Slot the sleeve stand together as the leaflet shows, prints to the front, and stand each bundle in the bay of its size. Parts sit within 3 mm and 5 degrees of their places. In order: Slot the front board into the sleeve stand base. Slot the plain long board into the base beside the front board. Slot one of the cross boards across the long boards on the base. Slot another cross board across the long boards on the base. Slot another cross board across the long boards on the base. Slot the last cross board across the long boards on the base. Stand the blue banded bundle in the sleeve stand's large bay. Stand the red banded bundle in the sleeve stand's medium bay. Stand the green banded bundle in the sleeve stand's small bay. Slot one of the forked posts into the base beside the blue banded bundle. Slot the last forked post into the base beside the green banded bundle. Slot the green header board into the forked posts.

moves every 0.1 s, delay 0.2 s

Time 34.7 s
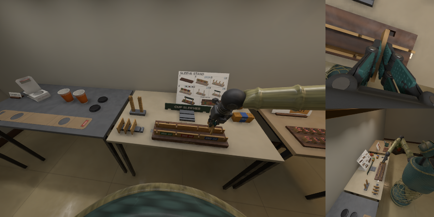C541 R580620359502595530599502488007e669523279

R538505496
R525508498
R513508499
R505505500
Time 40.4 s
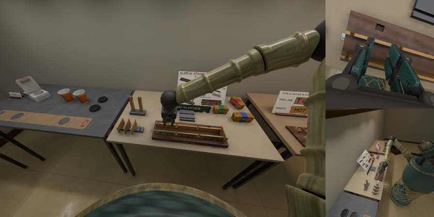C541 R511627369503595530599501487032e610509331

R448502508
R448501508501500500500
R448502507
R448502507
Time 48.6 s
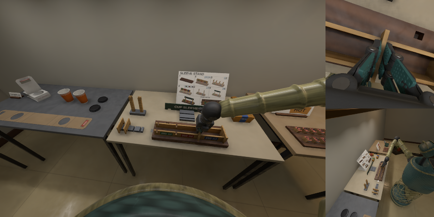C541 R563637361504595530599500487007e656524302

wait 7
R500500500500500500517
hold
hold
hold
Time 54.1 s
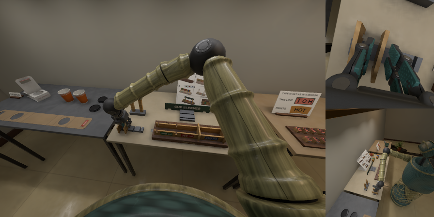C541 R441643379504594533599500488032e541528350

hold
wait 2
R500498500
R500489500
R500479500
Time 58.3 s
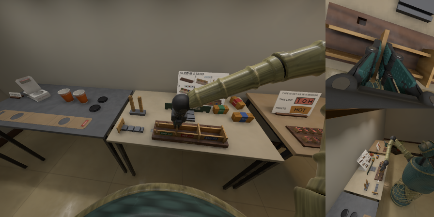C541 R527629366504595532599501487007e626513324

R499513500
R499510500
R500507500
hold
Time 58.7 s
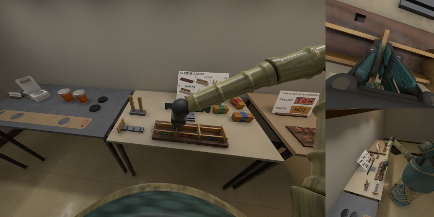C541 R527636366504595532599501487007e624516327

R500502500
hold
hold
R500500500
hold
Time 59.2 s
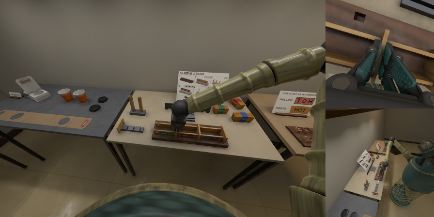C541 R527637366504595532599501487007e624517328

hold
hold
R500500500500500500517
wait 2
R499500500
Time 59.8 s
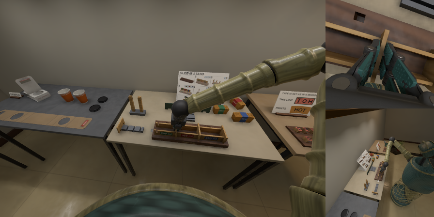C541 R527637366504595532599501487021e624517328

R499496500
R500486500
R499477500
R495472500
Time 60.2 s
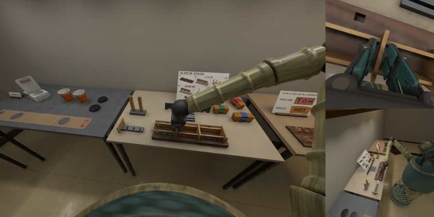C541 R527636366504595532599501487024e624517328

R487475502500500500508
R474483504
R462492506e466495518
R455498507e459499523
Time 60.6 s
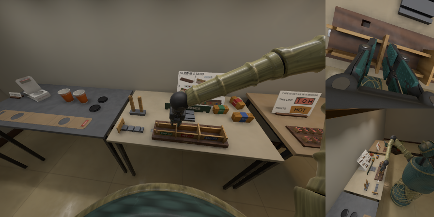C541 R525626366503595533599501487025e623510324

R452501507e455500523
R451502507e453501522
R450502507e453503520
R450503507501500500500e452505519
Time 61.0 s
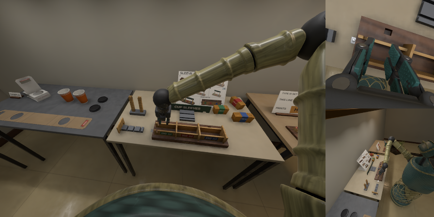C541 R503624369504595532599500487032e606509333

R450503507
R449503507
R449503507
R450503508
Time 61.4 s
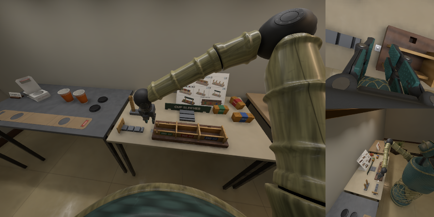C541 R484625372504594533599500487032e585511341

R450503508
R450503507
R449503507501500500500
R449503507
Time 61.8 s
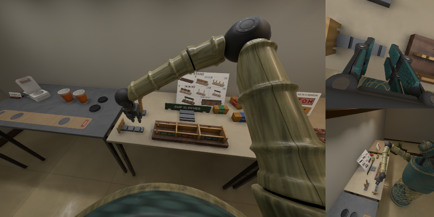C541 R459627376504594533599500487032e564514346

R452503507
R459502507
R468502505
R477502503
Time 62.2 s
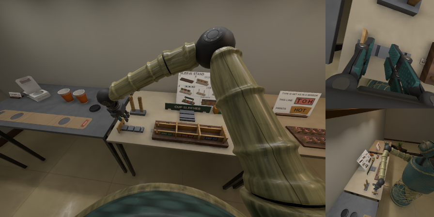C541 R438628379505594533599500487032e544520347

R486501503
hold
R499499500
hold
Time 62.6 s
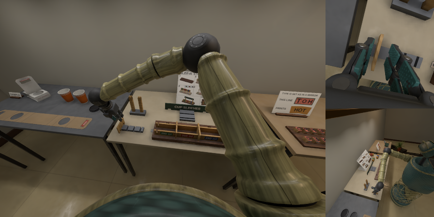C541 R429629380505594533599500487032e535524348

hold
R500511500
R500522500501500500500
R500528500
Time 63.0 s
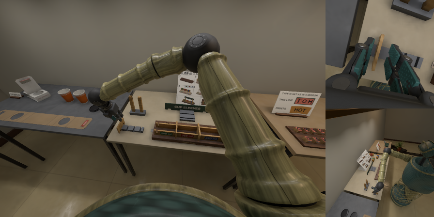C541 R429629380504594534599500487032e534524348

R500527500
R500521500
R501514500
hold
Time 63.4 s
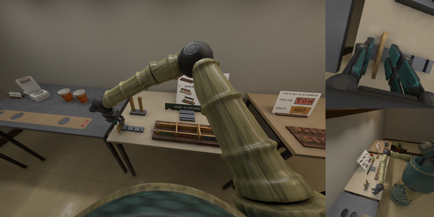C541 R429641380505594534599500487032e532529349

R500501499
hold
R500500500500500500468
hold
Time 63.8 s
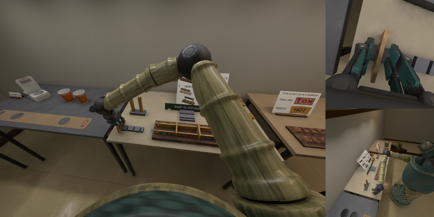C541 R429643380504594534599500487032e531531350

hold
hold
hold
hold
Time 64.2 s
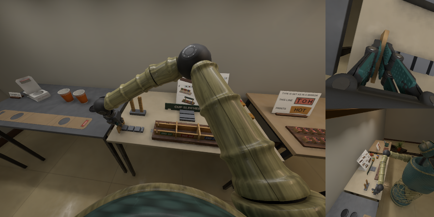C541 R429644380504594534599500487007e531531350

R500494500
R500484500
R505478499
R515478497
R526480496
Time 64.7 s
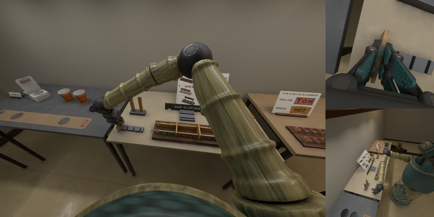C541 R429640380504594535599500487007e532529349

R534483494
R541485493
R545487493
R548488493499500499500
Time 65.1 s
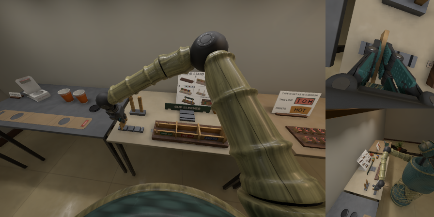C541 R439632378504594535599501487007e543522348

R551488492
R551488492
R551488492
R551490492
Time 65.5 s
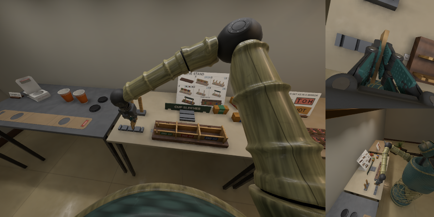C541 R460626375504594534599500487007e562514346

R550491492
R546493493
R541497494
R531503495
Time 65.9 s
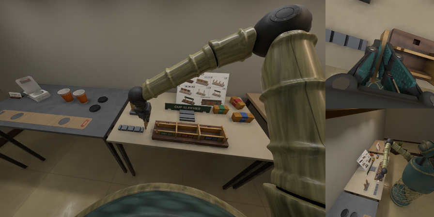C541 R482622372504594534599500487007e583508340

R518508497
R507508499
R502504500500500500500
hold
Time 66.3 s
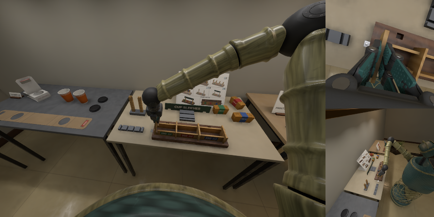C541 R495622370504594534599500487007e595508336

R500500499
hold
R499502500
R499506501
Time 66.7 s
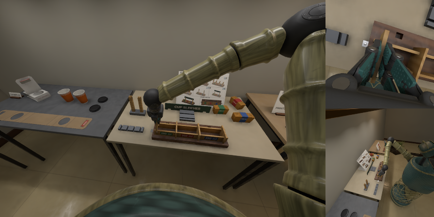C541 R496623370504594534599500487007e596508336

R500508501
R500508501
R500509500
R500511499
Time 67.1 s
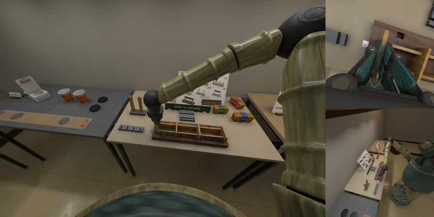C541 R496626370504594534599500487007e595509337

R499514499
R499515500
R499515500
R500513500
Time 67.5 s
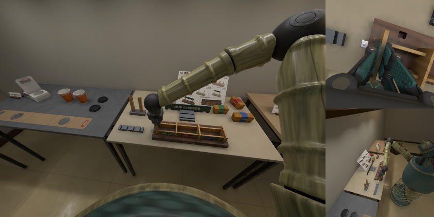C541 R496631370504594534599500487007e594512339

R500511500
R500508500
R500505500
R500503500
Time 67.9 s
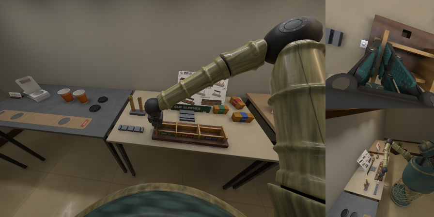C541 R496636370504594534599500487007e592515341

hold
hold
R500500500
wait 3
R500500500500500500517
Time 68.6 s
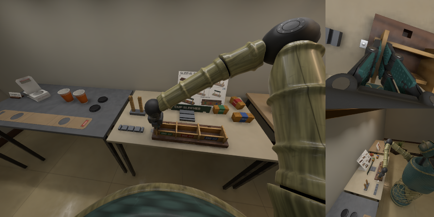C541 R496637370504594534599500487007e592515342

hold
hold
hold
R499496500
R500486500
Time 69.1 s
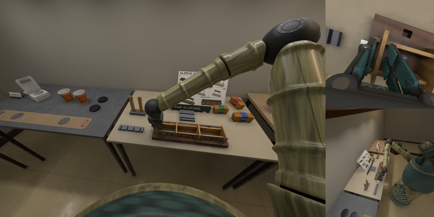C541 R496637370504594534599500487024e592515342

R500476500
R500470499500501499500
R505471501499502500540
R518477504499505501540
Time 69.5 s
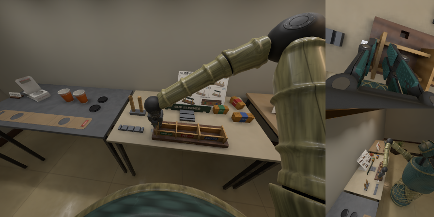C541 R496632370504594534599500487024e593512339

R532485507499508501540
R542492508499511501526
R546497509499512501500
R549501510499513501500e540507484
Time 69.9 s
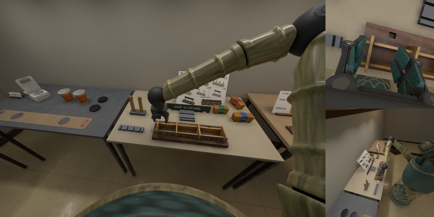C541 R503621371506594533598501480068e602507333

R551502510499514502500
R552503510499514502500
R552502510499514502500
R551502510499514502500
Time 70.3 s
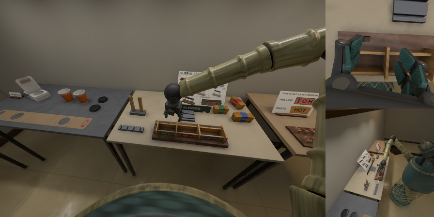C541 R525621375509595530592503461074e619509325

R552502510499514502500
R552502510499513502500
R551502511499513502500
R551502510500514502500e532514477
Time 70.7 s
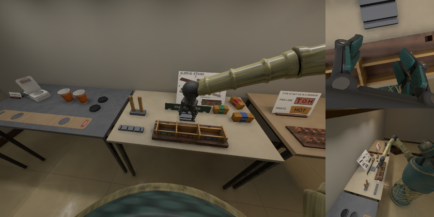C541 R548622380511596526582506443074e636512316

R551502510500514502500
R551502510500513502500
R551502510500513502500
R551501511500514502500
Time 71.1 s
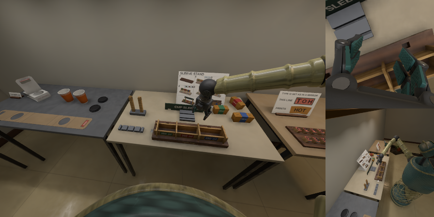C541 R570624384512597523568508427074e650519305

R552501510501514501500
R551502510501513501500
R551502510500514501500
R551502511500514501500e515513484
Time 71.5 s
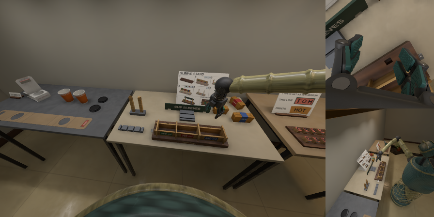C541 R593624389513597520552511415074e661524295

R551502511499514501500e513513487
R551502510498514500500e509510491
R551502510497514500500
R551502510496514500500
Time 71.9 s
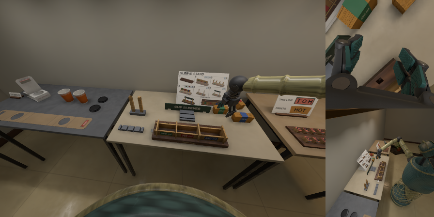C541 R616626394514598517532511406074e668529288

R551502510496514501500
R549503509496514501500
R546504509496513501500
R541506508497512500500
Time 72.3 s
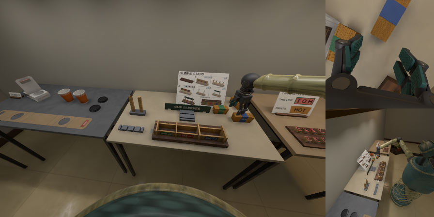C541 R636626397516598509514507401074e670533286

R532508506498509500500
R519509504499505500500
R508509502500503499500
R502505501
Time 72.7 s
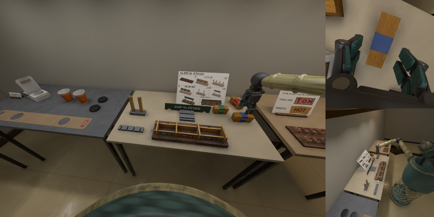C541 R657629401514599500494501400074e670536288

hold
hold
R499499500
hold
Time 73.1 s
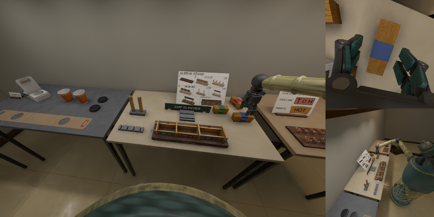C541 R660632402515599499491501400074e670537289

hold
R498498500
hold
hold
hold
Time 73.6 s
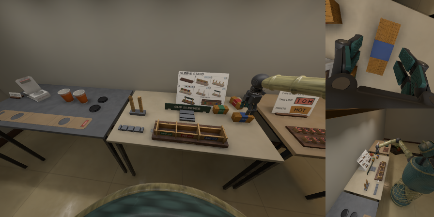C541 R659632402515599500491501400074e669537290

R499511496500500501500
R499523493
R500524495500500501500
R499517499500500501471
R499509500
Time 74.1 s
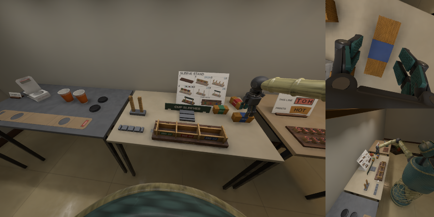C541 R659637401514599500491501400074e670539289

hold
R499500499
hold
R499500500500500500496
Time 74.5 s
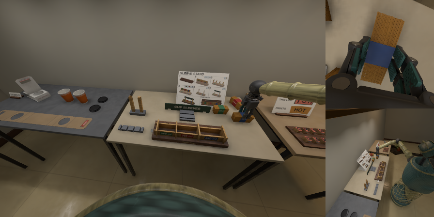C541 R659642400513599499491501400048e670541290

hold
R498498499
R493490496
R486481492501500499500
R477476488503500499500
R470476484505500499500
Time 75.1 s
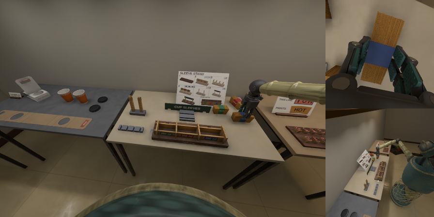C541 R657639399513599500491501400048e670540289

R465478482507499500500
R461479480509499500500
R458479479508499501500
R457478478507500501500
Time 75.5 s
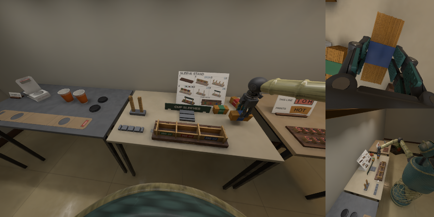C541 R644630392515598509492510401048e673536281

R457479477
R457480477500500502500e499492494
R456480477e498493498
R457480477499501502500e495489501
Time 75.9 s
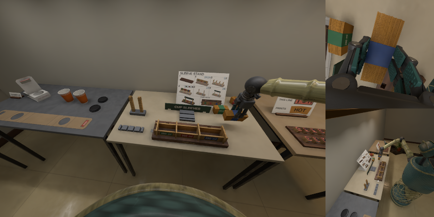C541 R628622384515597518492519402048e676533272

R456479477498501501500e491483505
R456479477495501501500
R456480477492501500500
R457481478490502499500
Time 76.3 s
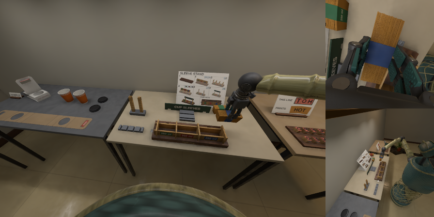C541 R607612372512598516491517402048e674527272

R458485478490502499500
R460490479491501499500
R470504484494501499500
R481519490
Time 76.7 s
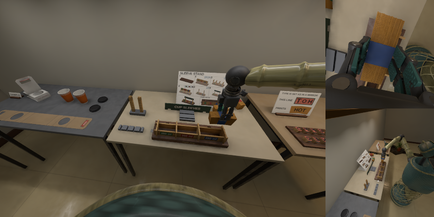C541 R589605362514599503488505401048e665516279

R491530496
R497532499
R499526499
R499517500
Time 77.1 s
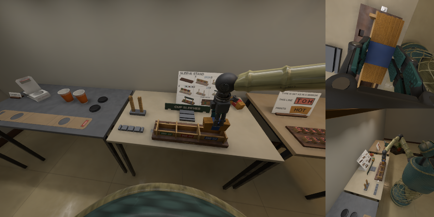C541 R581614358515599499487501401048e660514287

R499508500
hold
hold
hold
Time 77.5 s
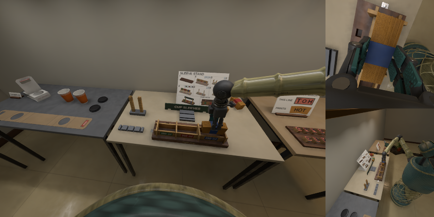C541 R581621358515599499487501401048e660516290

R499504500499501501500
R498509500498501501500
R499514500
R499516500
R499517500
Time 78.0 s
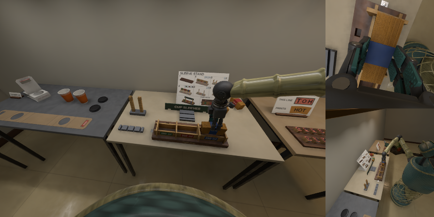C541 R581623358514599498487500401048e659517291

R499516499
R500514500e502509505
R500511500
R500508499
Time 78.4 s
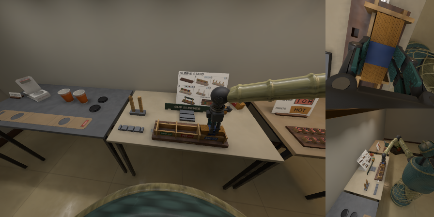C541 R581630358514599497487499401048e659520295

R499504500
R499501500
R499500500
hold
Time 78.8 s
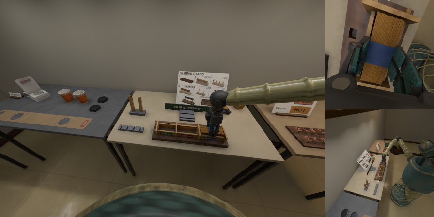C541 R581634358514599497487499401048e659522296

hold
R499500500500500500514
hold
hold
R500500500
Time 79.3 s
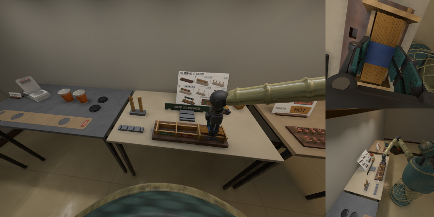C541 R581634358514599498487500401048e659522296

R500493500
R500482500
R503475503500502500500
R509475508501504500500
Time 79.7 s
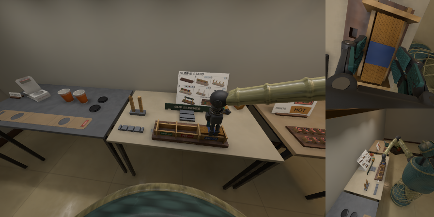C541 R581634358514599498487499401062e659522296

R517481517503506501512
R526490525505509503500
R531497530508512504500
R533501533511513503500
